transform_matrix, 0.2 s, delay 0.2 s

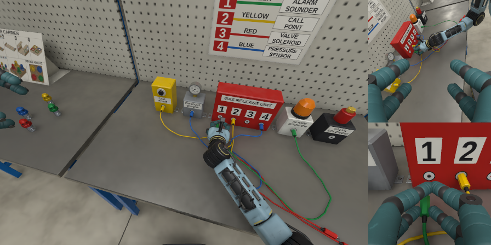R 591 -158 924, 90 -24 -37, -25 -97 0, 0, tips 19 -2 131, 19 7 133, -19 5 131, -19 -19 131. L 339 308 1280, 18 -87 -46, -93 0 -36, 51, tips 19 33 131, 19 -33 131, -19 -33 131, -19 33 131. Base. Head 0 48. Camera 131 2 1457, 67 0 -74, 0 -100 0
right matrix: 0.357 -0.254 0.899 0.591 -0.092 -0.967 -0.237 -0.158 0.929 0.002 -0.369 0.924; gripper: 0.000; thumb: 0.019 -0.002 0.131; index: 0.019 0.007 0.133; middle: -0.019 0.005 0.131; ring: -0.019 -0.019 0.131
left matrix: -0.312 -0.932 0.183 0.339 -0.498 -0.004 -0.867 0.308 0.809 -0.362 -0.463 1.280; gripper: 0.051; thumb: 0.019 0.033 0.131; index: 0.019 -0.033 0.131; middle: -0.019 -0.033 0.131; ring: -0.019 0.033 0.131
base: 0.000 0.000 0.000
head: -0.001 0.838

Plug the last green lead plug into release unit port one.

right matrix: 0.411 -0.264 0.872 0.627 -0.111 -0.964 -0.240 -0.173 0.905 0.002 -0.426 0.924; thumb: 0.019 0.022 0.115; index: 0.019 -0.029 0.106; middle: -0.019 -0.027 0.108; ring: -0.019 0.016 0.111
left matrix: -0.312 -0.932 0.183 0.340 -0.499 -0.004 -0.867 0.308 0.809 -0.362 -0.464 1.279; thumb: 0.019 0.034 0.131; index: 0.019 -0.034 0.131; middle: -0.019 -0.034 0.131; ring: -0.019 0.034 0.131
